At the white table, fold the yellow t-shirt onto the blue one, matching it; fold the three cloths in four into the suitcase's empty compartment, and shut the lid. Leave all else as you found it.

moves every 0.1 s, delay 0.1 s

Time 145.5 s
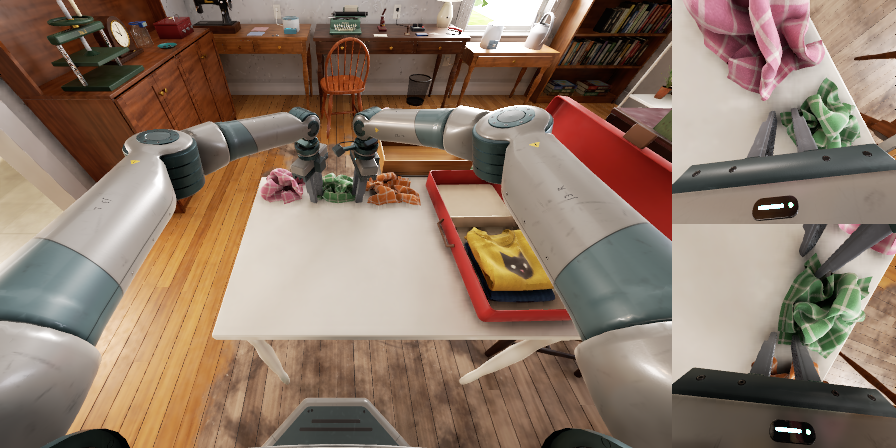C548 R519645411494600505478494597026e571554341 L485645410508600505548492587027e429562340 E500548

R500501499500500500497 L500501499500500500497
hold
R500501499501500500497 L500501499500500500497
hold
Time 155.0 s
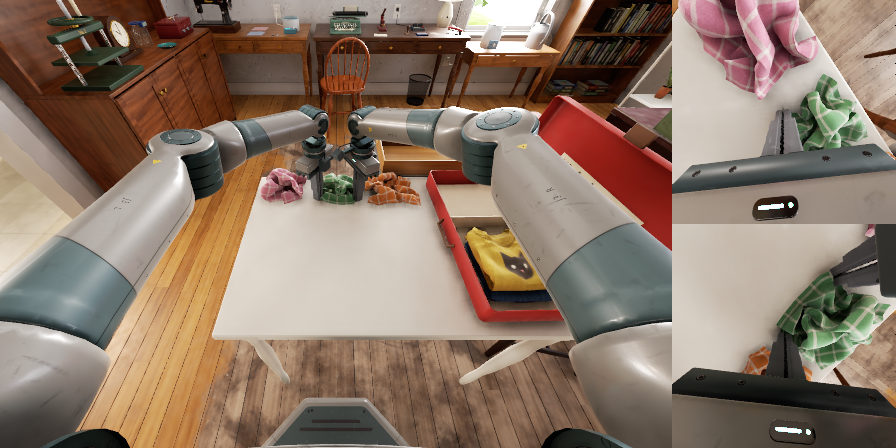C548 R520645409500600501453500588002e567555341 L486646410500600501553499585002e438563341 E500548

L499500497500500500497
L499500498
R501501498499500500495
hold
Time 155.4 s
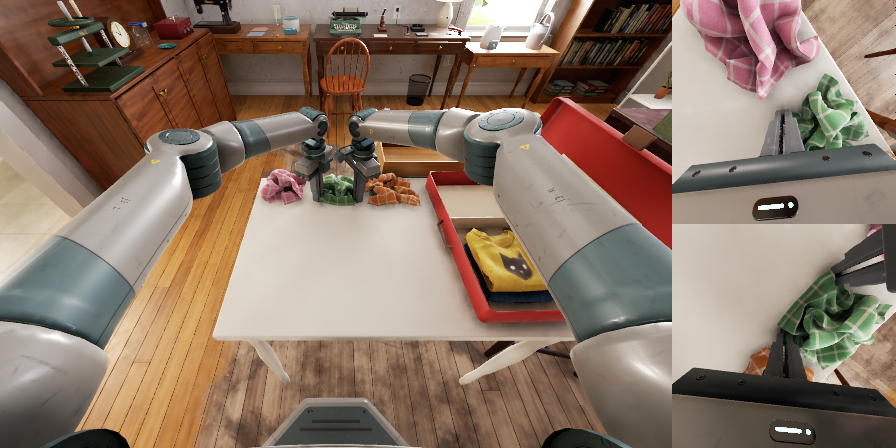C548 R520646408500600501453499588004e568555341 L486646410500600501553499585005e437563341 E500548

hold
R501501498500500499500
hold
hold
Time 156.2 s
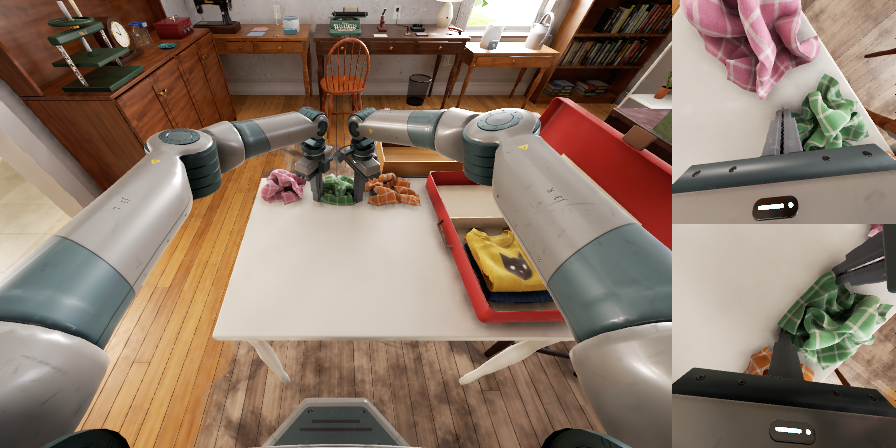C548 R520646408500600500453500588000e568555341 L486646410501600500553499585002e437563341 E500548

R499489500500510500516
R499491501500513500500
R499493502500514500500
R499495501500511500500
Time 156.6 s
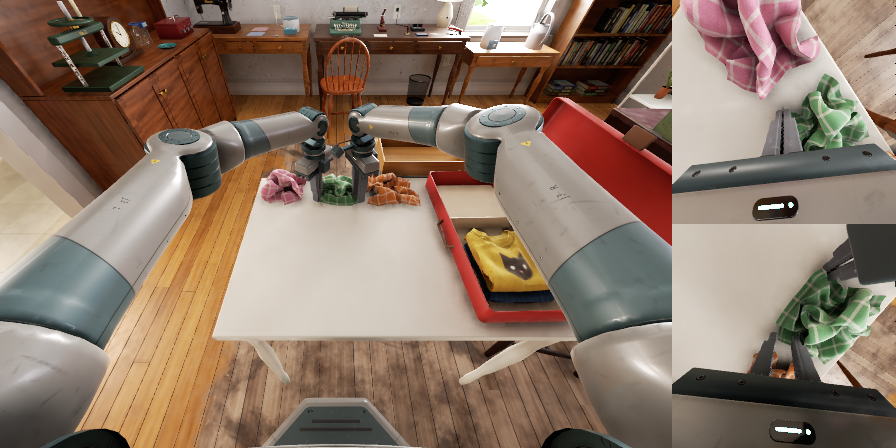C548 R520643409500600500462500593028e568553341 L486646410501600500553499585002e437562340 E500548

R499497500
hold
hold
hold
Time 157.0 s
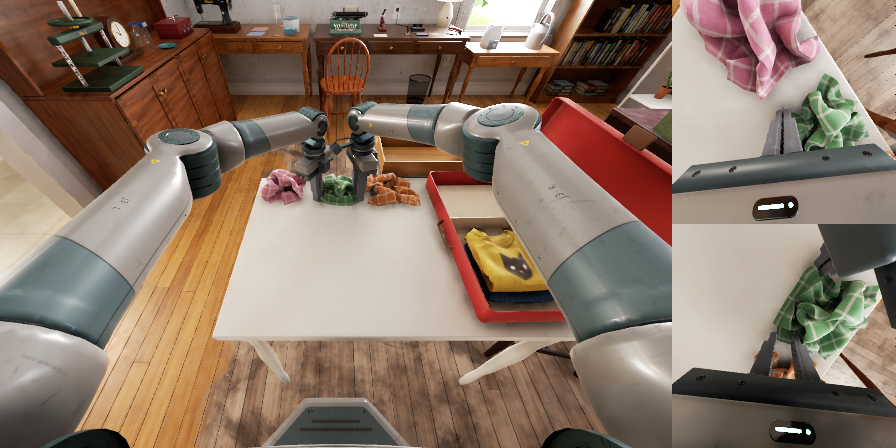C548 R520643409500600500469500595028e567553341 L486646410501600500553499585002e437562340 E500548

hold
R500502499
R500504499
R500506500
R500507500
R500508500
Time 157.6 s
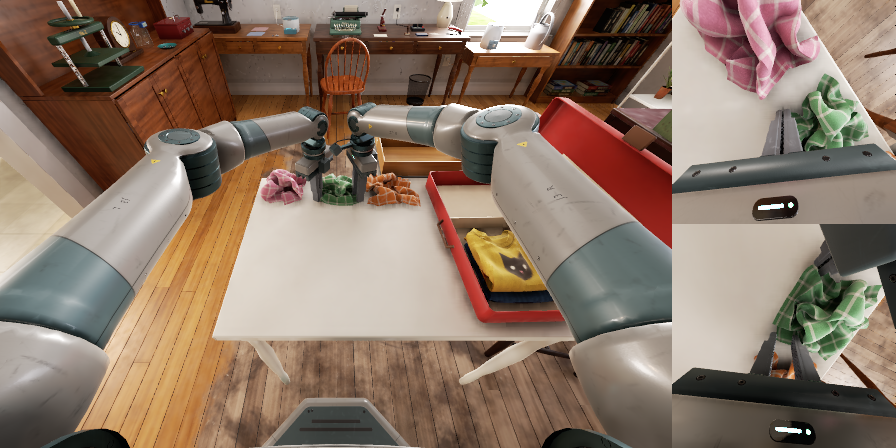C548 R520644409500600500469500595028e566554341 L486646410501600500553499585002e437562340 E500548

R500507499
R500505499
hold
hold
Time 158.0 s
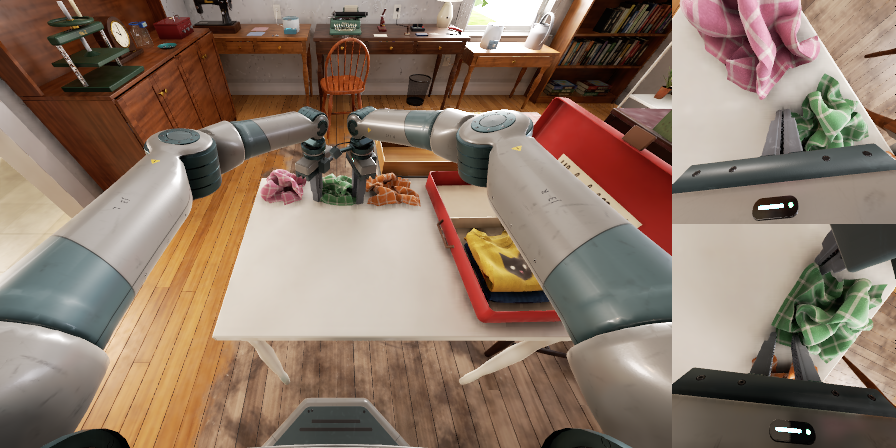C548 R520646410500600500469500595028e565556341 L486646410501600500553499585002e437563341 E500548

hold
R501501498
R501501497500500500494
R502501496
R502501495500500500495
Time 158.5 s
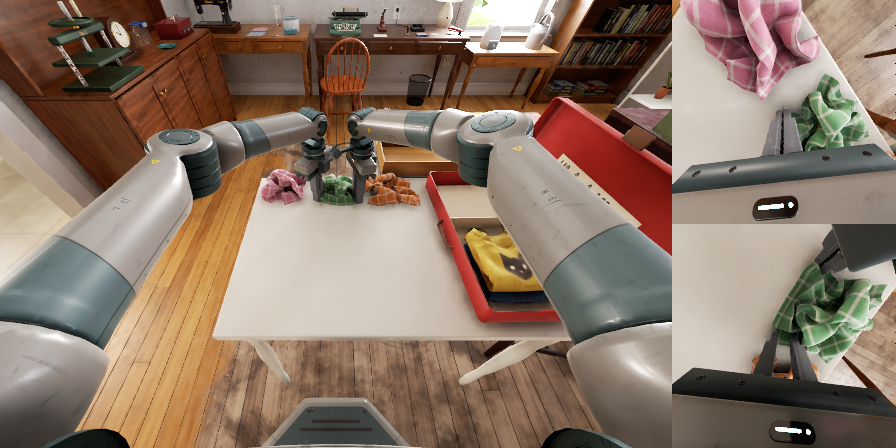C548 R520646410500600500469500595022e566556341 L486646410501600500553499585002e437563341 E500548

R502501495
R502501495500500500495
R501501495
R501501494500500500496
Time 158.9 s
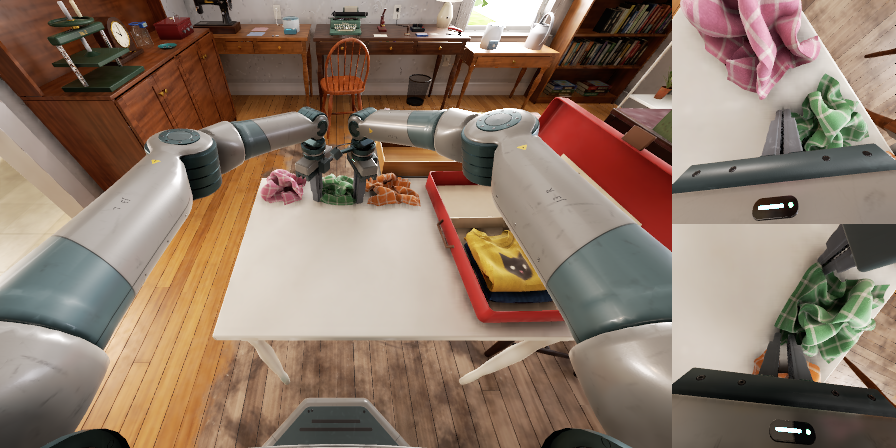C548 R520646409500600500469500595013e568555341 L486646410501600500553499585002e437563341 E500548

R501501494
R502501494500500500497
R502501495
R502501495500500500505
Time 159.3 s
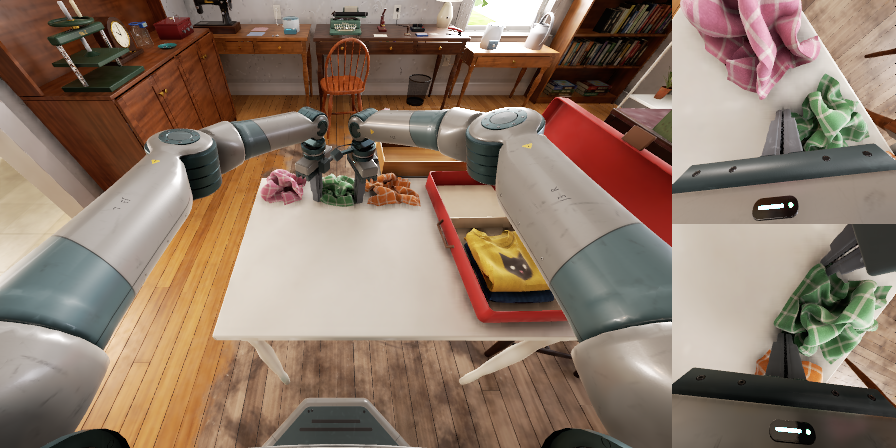C548 R520646407500600500469499595002e569554341 L486646410501600500553499585002e437563341 E500548

hold
hold
R501501497
R501501497499500499495
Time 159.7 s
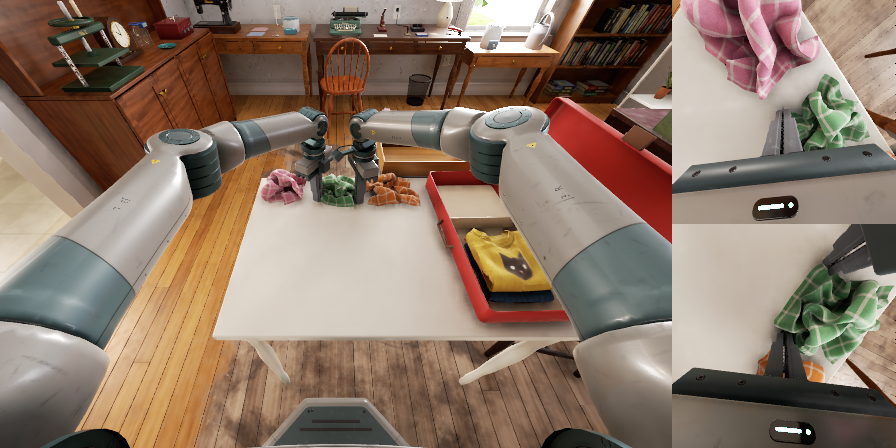C548 R521646407500600501469499595004e570554341 L486646410501600500553499585002e437563341 E500548

hold
R500501498
R500501498500500500500
hold
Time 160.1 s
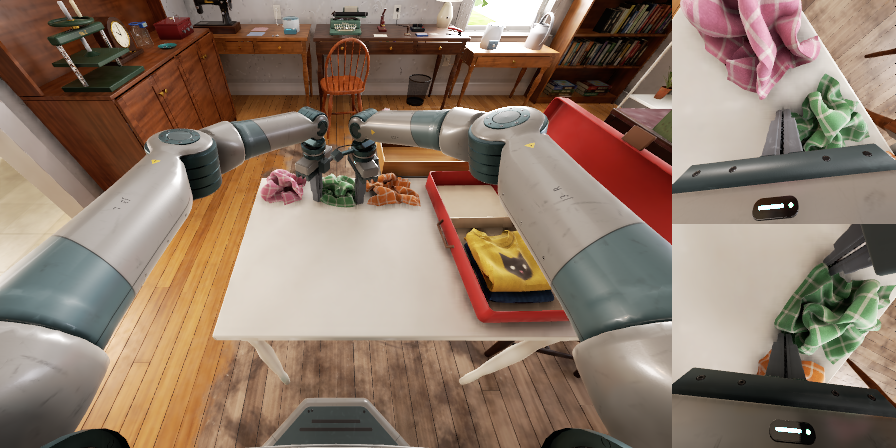C548 R521646407500600500470500595001e570554341 L486646410501600500553499585002e437563341 E500548

hold
hold
R500499496 L499499495500497500500
R501497493500502500500 L498496492500495500500
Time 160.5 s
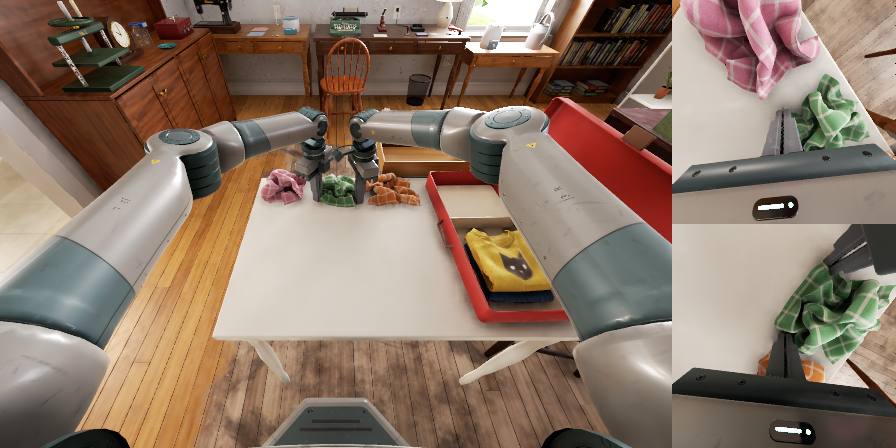C548 R521646407500600500470500595001e570554341 L486646410500600500553499585002e437563341 E500548

R501492488500503500500 L497492487500491500500
R501487484500505500500 L496486482499488500500
R502479480500506500500 L495479477499485500500
R502474477500508500500e515477498 L494474473499484500500
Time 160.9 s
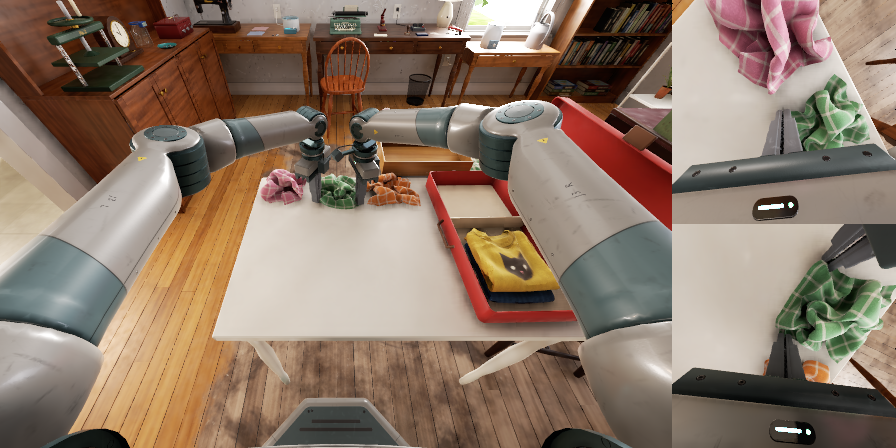C548 R521644403500600500473500596001e573552340 L485644406500600500545500589002e432561340 E500548

R503469475500508500500e516471496 L493469471500485500500e472479496
R504465474500508500500 L493465469500486500500
R505461474499508500500 L492461468499487500500
R505459474499508500500 L492459468499487500500
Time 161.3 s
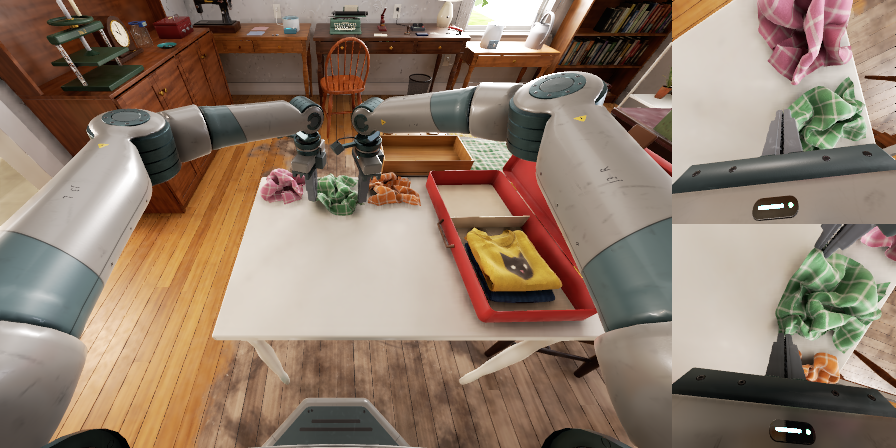C548 R522633395500600501482499598001e582539338 L483633396500600501528499596002e420552339 E500548

R505457474499508500500 L492457470499487500500
R505456475499508500500 L492456472499487500500e479474493
R504455477500507500500 L494456474499489500500e485472494
R504456478500506500500 L495455477499491500500e488472494
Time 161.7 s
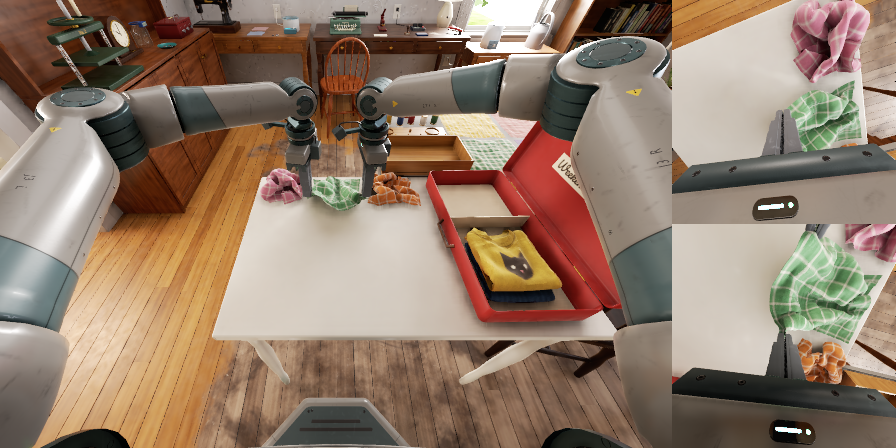C548 R524621388500600501490499599001e587531336 L480621388500600501516499599002e413546337 E500548

R503455479500505500500 L496455478499493500500e489476494
R503455481499504500500 L496455480500494500500e490477494
R502454482499503500500 L497454480500495500500e492477494
R502454482499503500500 L497454482500496500500e493475493
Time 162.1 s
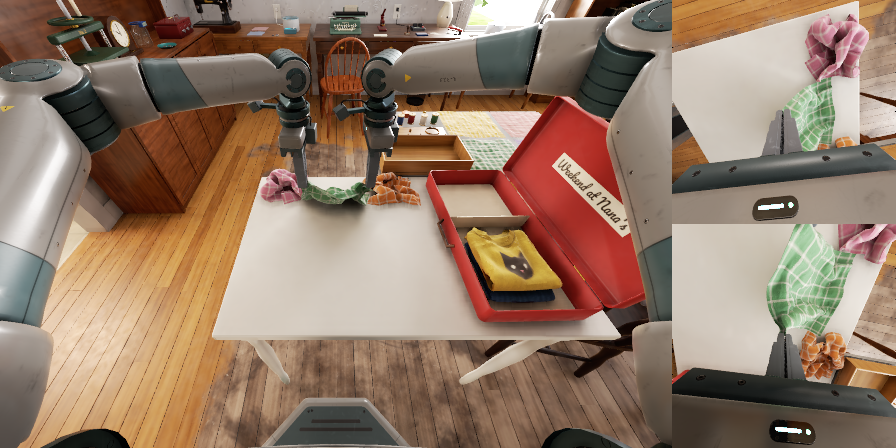C548 R525605382500600500495500600001e592520332 L479605381500600501507499600002e407535334 E500548

R502453483 L497453483499496500500
R502453484500503500500 L498452484499496500500
R501455486 L498454486499496500500
R500458488500502500500 L498459489
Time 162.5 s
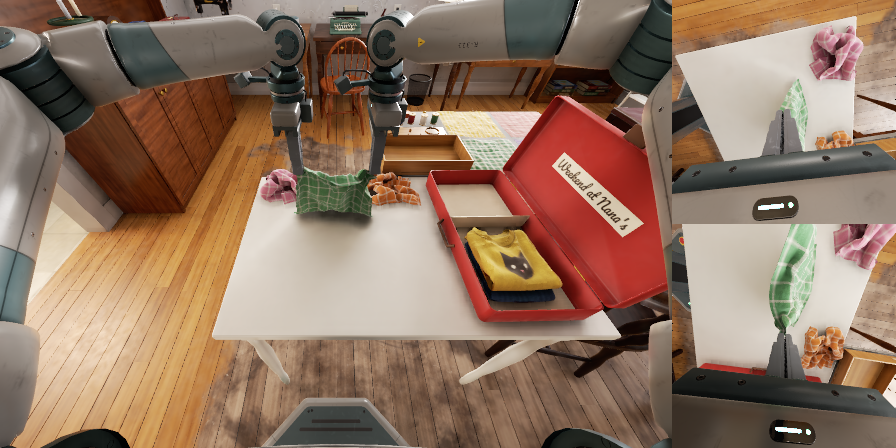C548 R525592378500600501498499600001e594514329 L478592377501600500503500600002e406528333 E500548

R500466491e498482493 L499466491500497500500
R500474493499502500500 L499475494
R500484495 L500484496
hold
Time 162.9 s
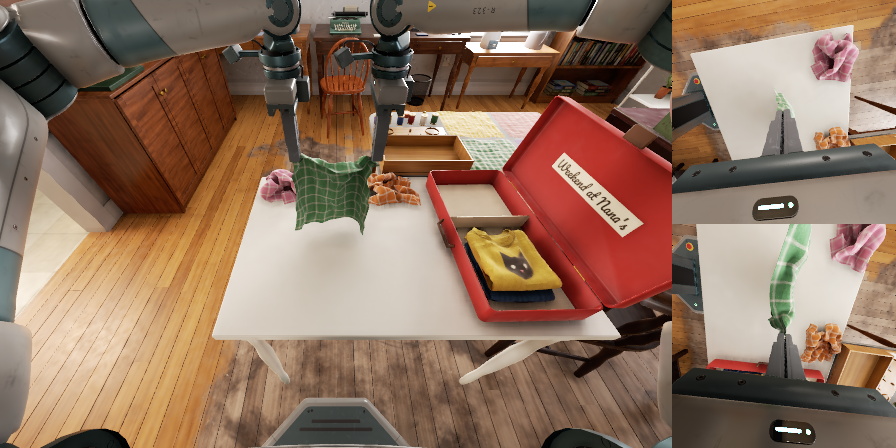C548 R525582375500600500500500600001e595506326 L478582375501600500500500600002e405522331 E500548

hold
hold
hold
hold
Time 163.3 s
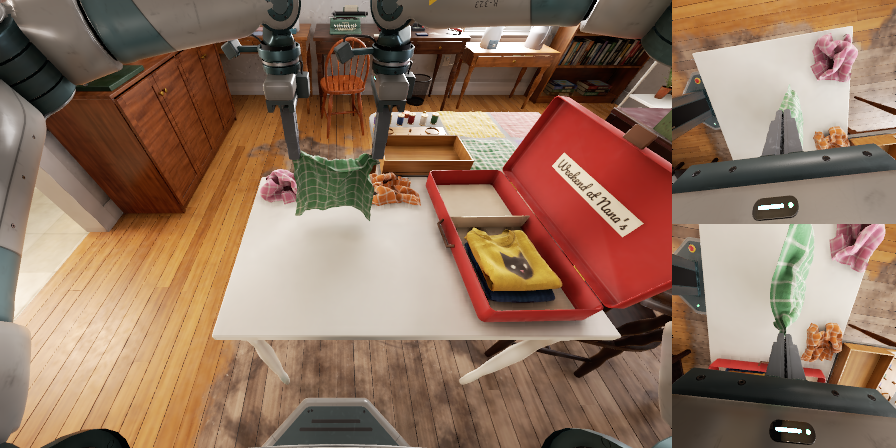C548 R525581375500600500500500600001e594506325 L478581375501600500500500600002e405522331 E500548

hold
hold
hold
hold
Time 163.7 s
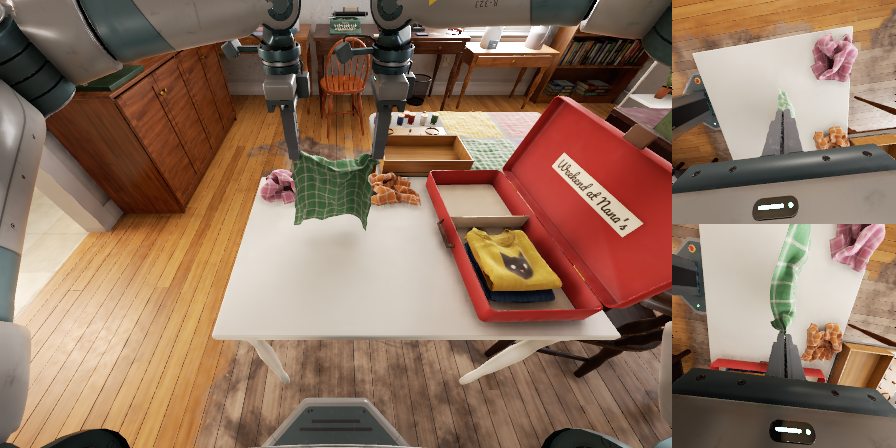C548 R525581375500600500500500600001e595506325 L478581375500600500500500600002e405521331 E500548

hold
hold
hold
hold
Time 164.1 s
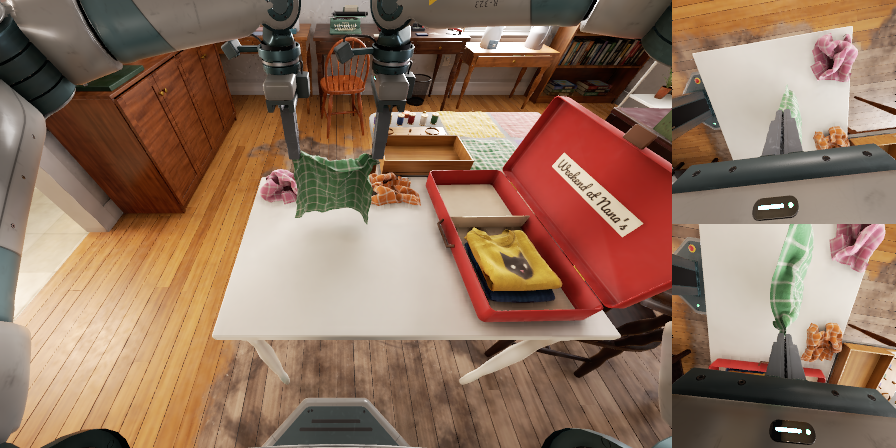C548 R525581375500600500500500600001e594506325 L478581375500600500500500600002e405521331 E500548

hold
hold
hold
hold
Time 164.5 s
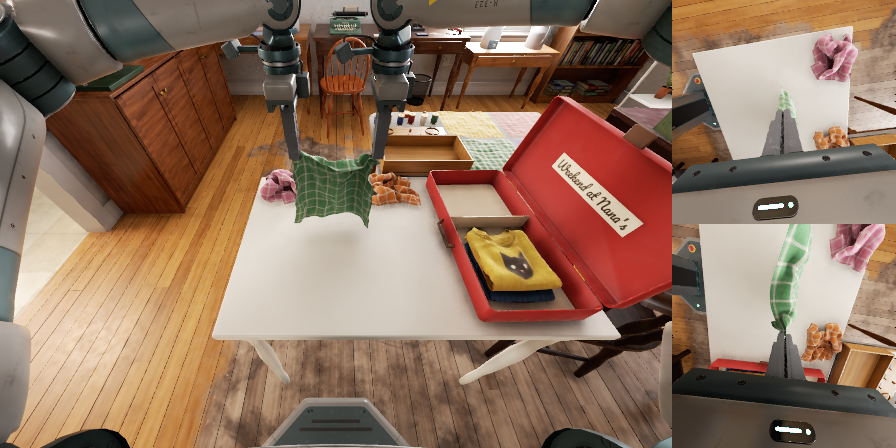C548 R525581375500600500500500600001e594506325 L478581375501600500500500600002e405522331 E500548

hold
hold
hold
hold
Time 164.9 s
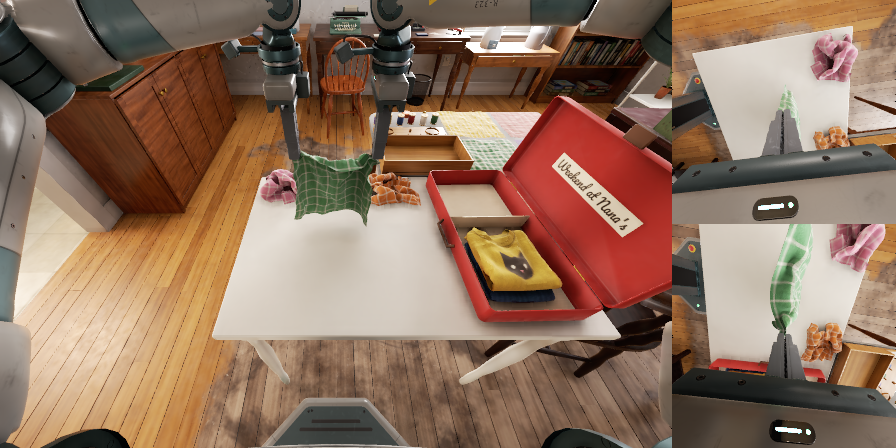C548 R525581375500600500500500600001e595506325 L478581375500600500500500600002e405522331 E500548

hold
hold
hold
hold
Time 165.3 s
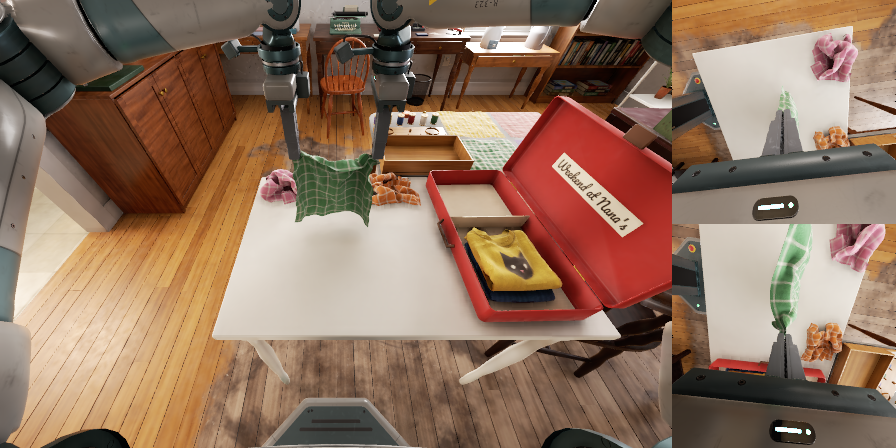C548 R525581375500600500500500600001e595506325 L478581375500600500500500600002e405522331 E500548

hold
hold
hold
hold
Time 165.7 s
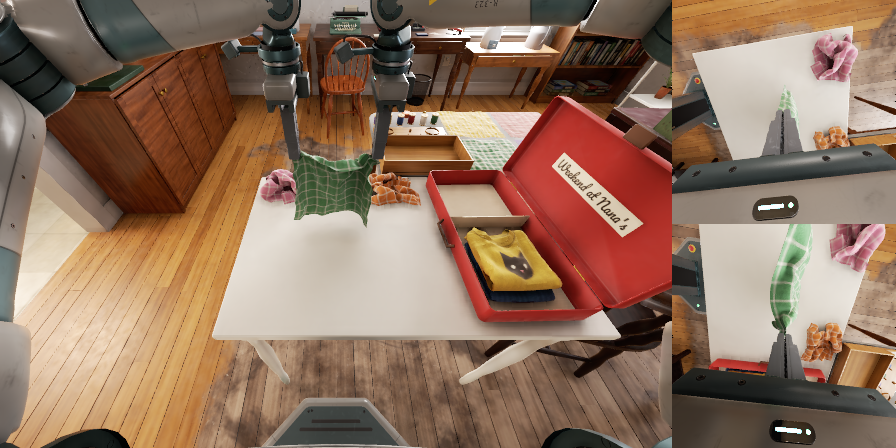C548 R525581375500600500500500600001e595506325 L478581375500600500500500600002e405522331 E500548

hold
hold
hold
hold
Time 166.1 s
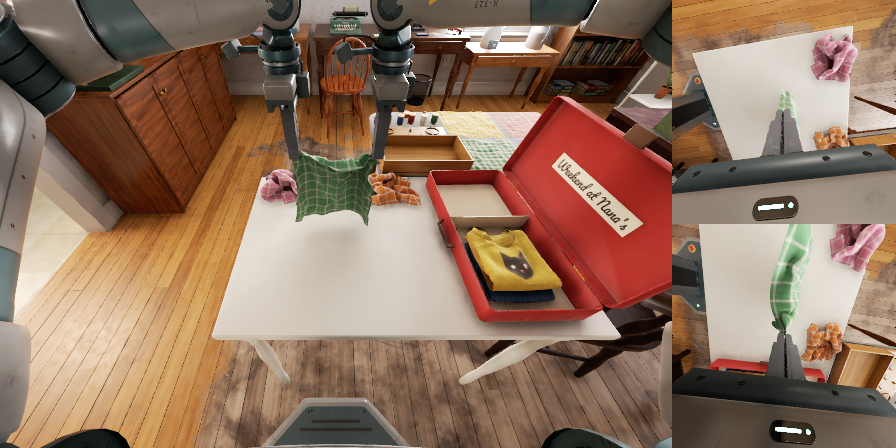C548 R525581375500600500500500600001e595506325 L478581375500600500500500600002e405522331 E500548

hold
hold
hold
hold
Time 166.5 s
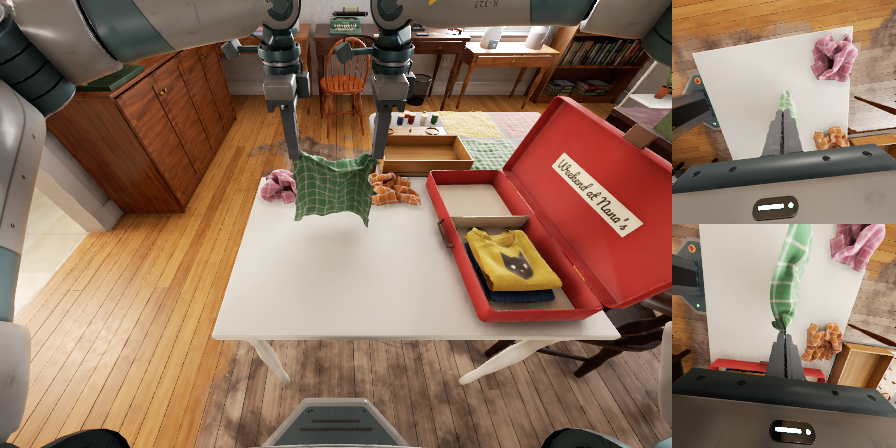C548 R525581375500600500500500600001e595506325 L478581375500600500500500600002e405522331 E500548

hold
hold
hold
hold
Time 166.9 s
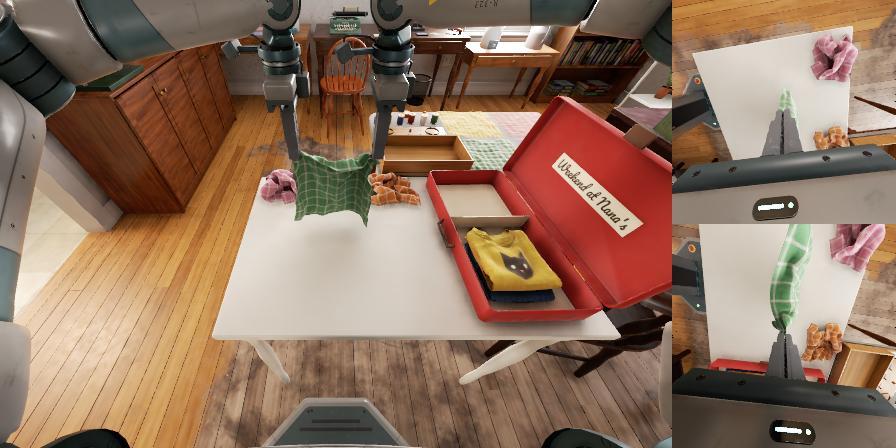C548 R525581375500600500500500600001e595506325 L478581375500600500500500600002e405522331 E500548

hold
hold
R502499500 L499499500
R503498502 L497498501
R505498504 L495498503
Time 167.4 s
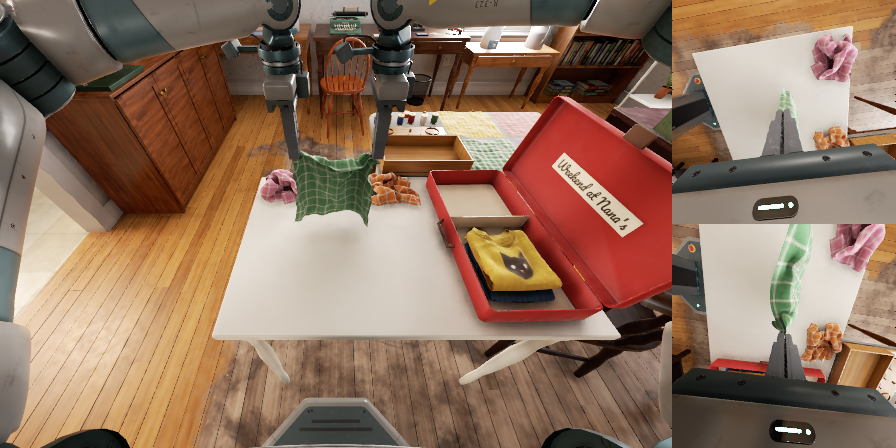C548 R525581375500600500500500600001e595506325 L478581375500600500500500600002e405522331 E500548

R506497505 L494497504
R508497506 L492497506
R509497507 L491497507
R509497507 L491497508
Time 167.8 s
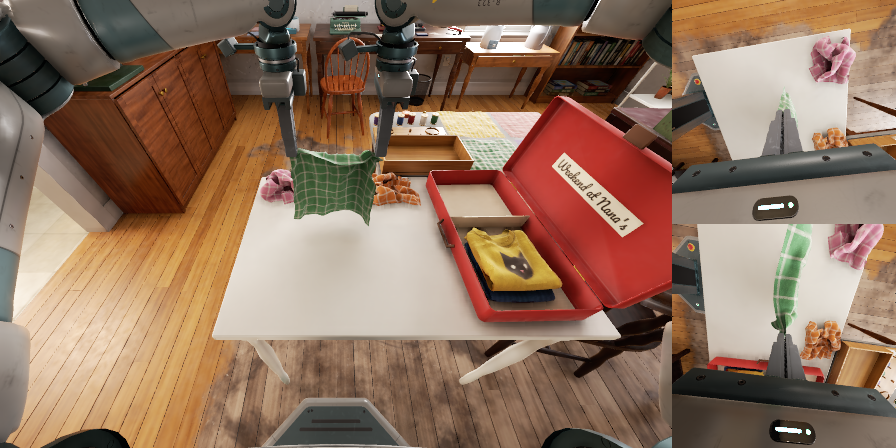C548 R528580377500600500500500600001e595507325 L476580377501600500500500600002e404522330 E500548

R509497507 L491497507
R507497505 L493497506
R506498504 L495498504
L497498502
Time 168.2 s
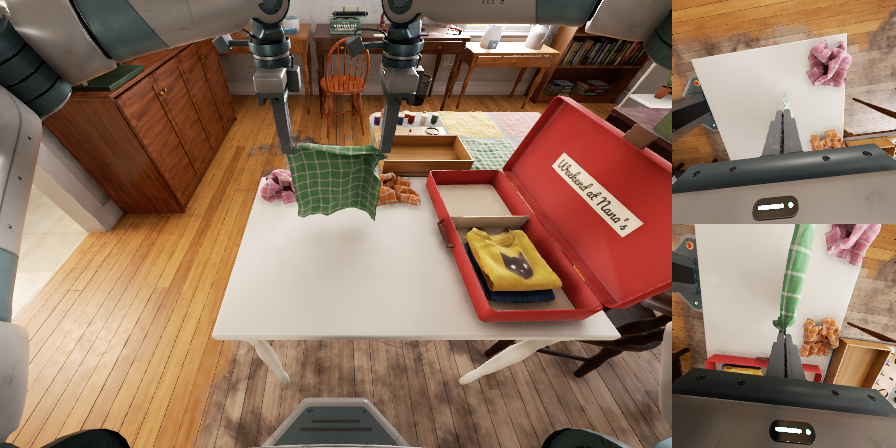C548 R530580379500600500500500600001e596507325 L473580379501600500500500600002e404522330 E500548

hold
hold
hold
hold
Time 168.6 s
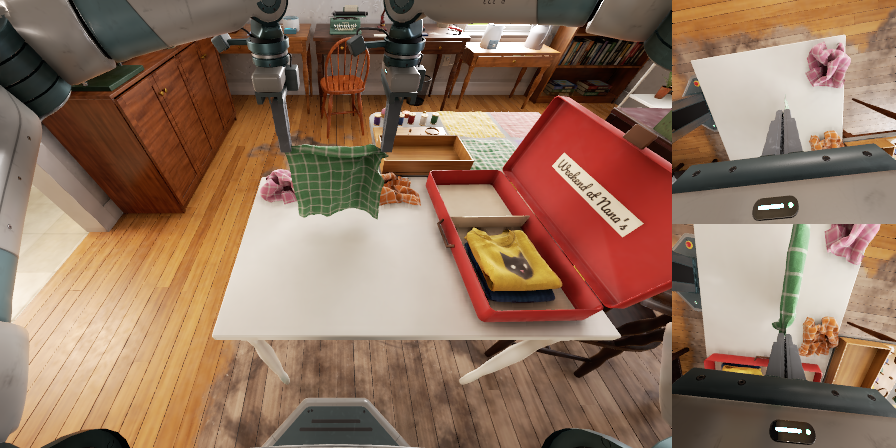C548 R531580380500600500500500600001e596507325 L473580380501600500500500600002e404522330 E500548

hold
hold
hold
hold
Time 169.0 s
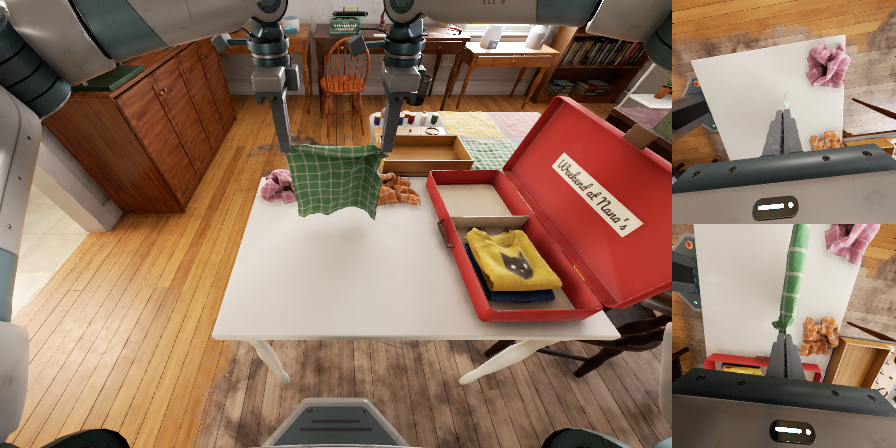C548 R531580380500600500500500600001e596507325 L473580380501600500500500600002e404522330 E500548

hold
hold
hold
hold
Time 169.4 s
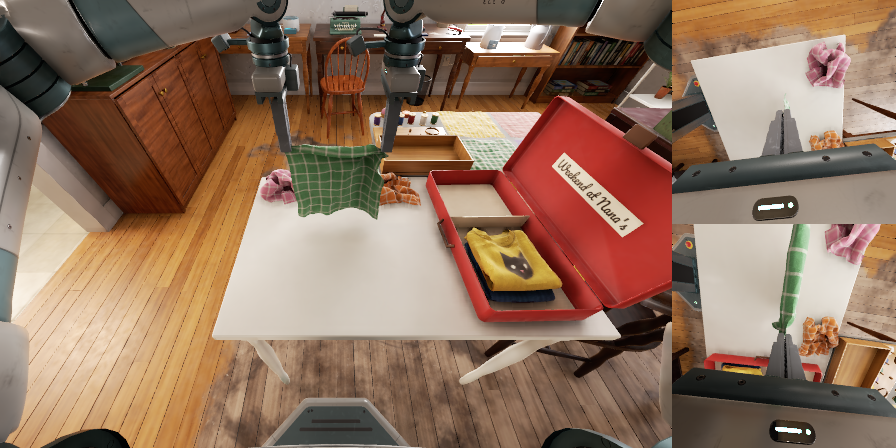C548 R530580380500600500500500600001e596507325 L473580380501600500500500600002e404522330 E500548

hold
hold
hold
hold
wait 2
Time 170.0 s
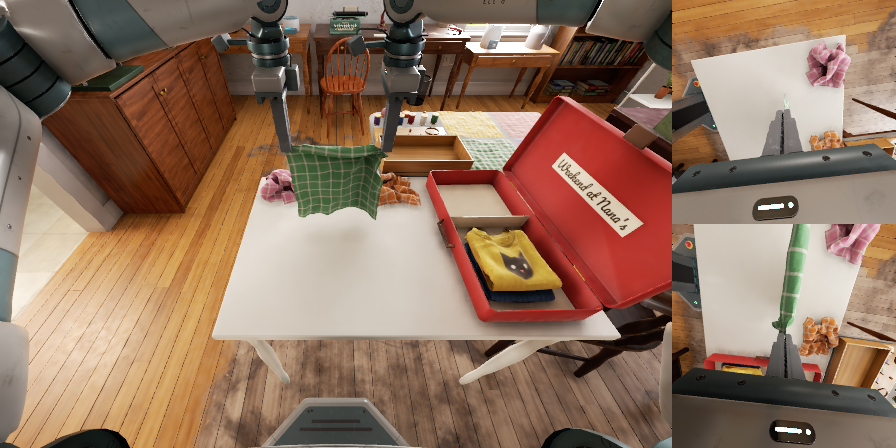C548 R530580380500600500500500600001e596507325 L473580380501600500500500600002e404522330 E500548

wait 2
R500499507 L499500507
R501499515 L499500515e511500504
R502501524 L498501524
R502503528 L498503528
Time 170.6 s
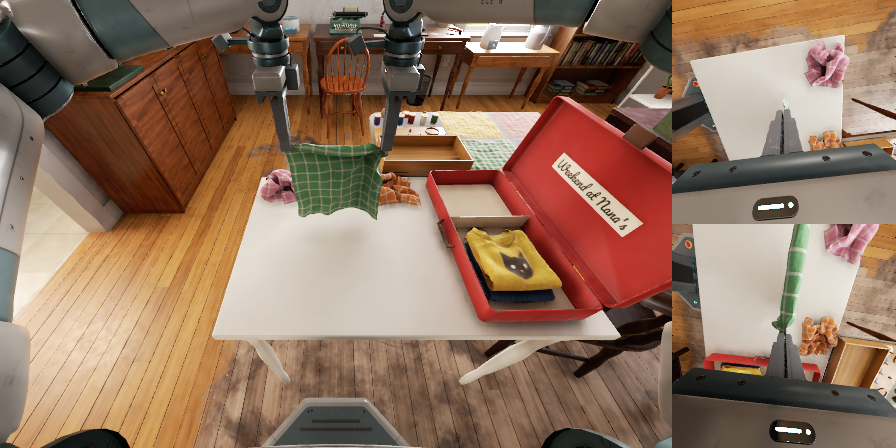C548 R531580383500600500500500600001e594509327 L473580382501600500500500600002e406522331 E500548

R502507520 L498507520
R501513506 L498514506
R501522488 L499522488
R501529474 L499529474
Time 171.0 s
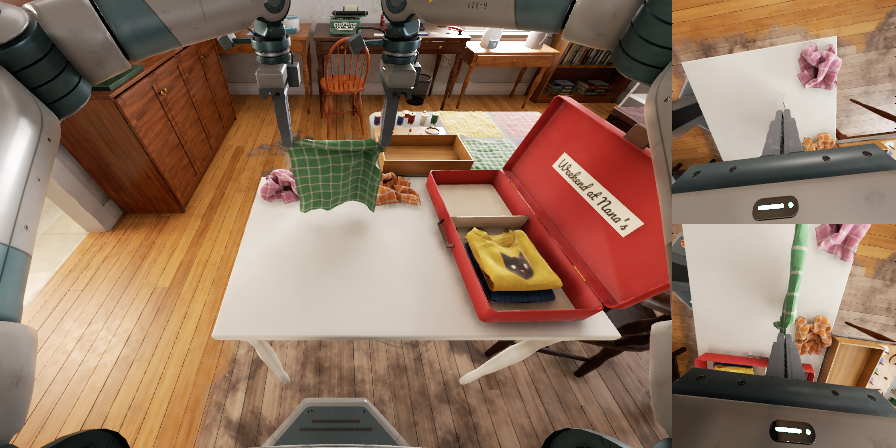C548 R531582388500600499500501600001e592511328 L472582388501600500500500600002e408523332 E500548

R501532467502500499500e518506496 L499532466501500501500
R501532464503500500500e519504495 L500532464502500500500
R501530463503500500500 L500530463502500500500
R501528463503500500500 L500528463503500500500e481510494
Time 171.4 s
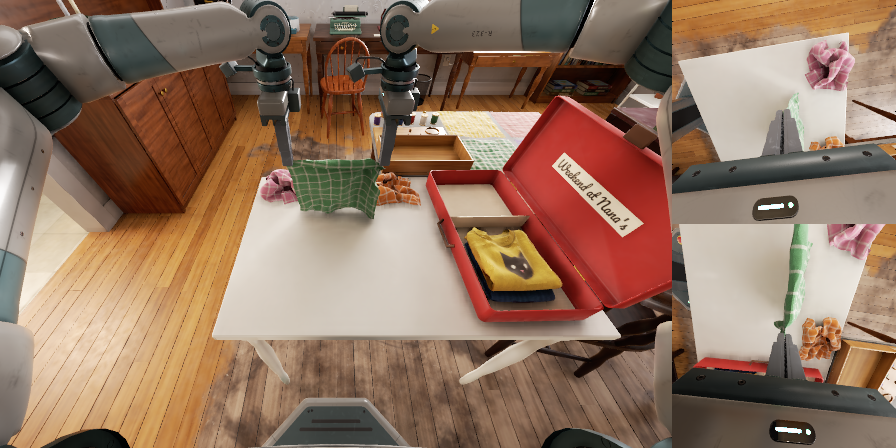C548 R531592380500600501500499600001e598513327 L472591380500600501500499600002e402528331 E500548

R501527462503500500500 L500527462503500500500e483509494
R501527462503500500500 L499527461503500500500
R501526461503500500500 L499526461503500500500
R501526461503500500500 L499526461503500500500
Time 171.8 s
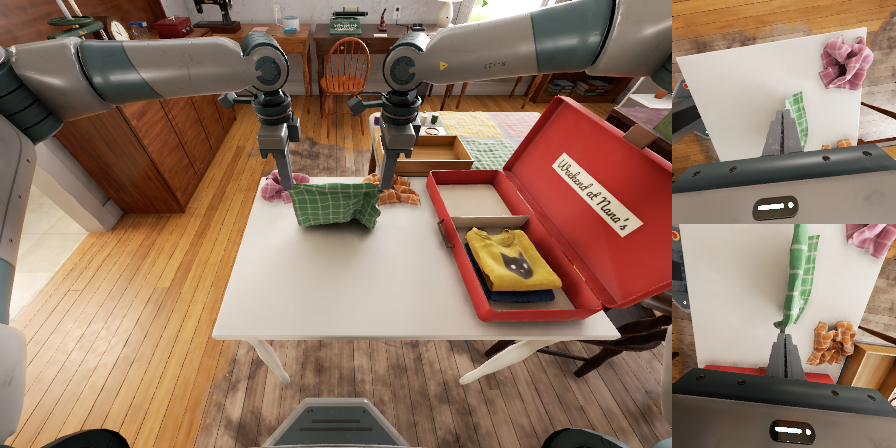C548 R531602368500600506500494600001e604514325 L472601367500600506500494600002e394531328 E500548

R501525461503500500500 L499525461503500500500
R501525461503500500500 L500525461503499500500
R500525461503500500500e504505500 L500525461503499500500
R501525461503500500500e502503500 L500525461503500500500
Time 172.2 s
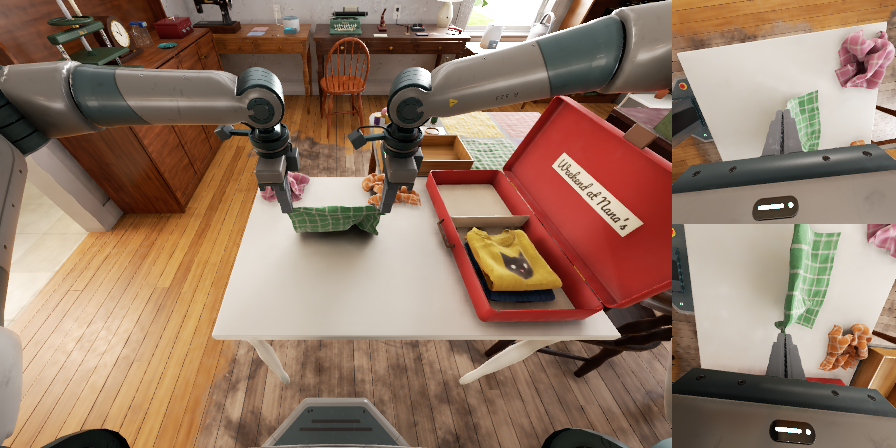C548 R531609357500600509500491600001e607515324 L472609357501600509500491600002e391534327 E500548

R501525461503500500500e499506502 L500525460503500500500
R501524461503500500500e499507503 L499524460503500501500
R501524460503500500500 L499524460503500501500
R500523460503500500500 L500523461503500500500
